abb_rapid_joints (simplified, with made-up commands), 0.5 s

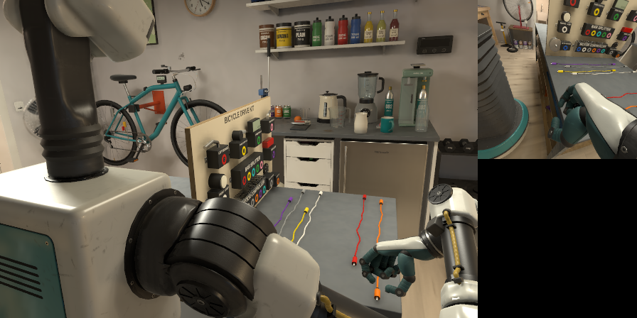R joints 25 51 95 101 -104 -31, 404 -338 80, -37 26 -89, 49 87 5, 12, tips 17 28 106, 17 66 108, 6 44 74, -10 40 66, -21 39 60. Torso joints 319. Base. Camera -252 -344 560, 86 41 -29, 42 -91 -5
MoveAbsJ [24.9,51.1,95.0,101.1,-103.6,-30.8], v10, fine, tool0;
g_MoveTo 11.9;
Set_thumb [17.3,28.0,106.4];
Set_index [17.4,66.2,107.9];
Set_middle [6.2,43.5,73.9];
Set_ring [-9.8,40.0,66.2];
Set_little [-21.4,39.1,59.6];
Set_torso [319.2];
Set_base [0.0,0.0,0.0];

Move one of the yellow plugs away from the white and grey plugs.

MoveAbsJ [24.8,51.1,95.1,101.2,-103.6,-30.8], v400, fine, tool0;
g_MoveTo 11.8;
Set_thumb [17.5,27.4,106.1];
Set_index [17.2,65.6,107.9];
Set_middle [6.2,43.5,74.0];
Set_little [-21.2,39.1,59.7];
Set_base [26.8,21.9,16.5];
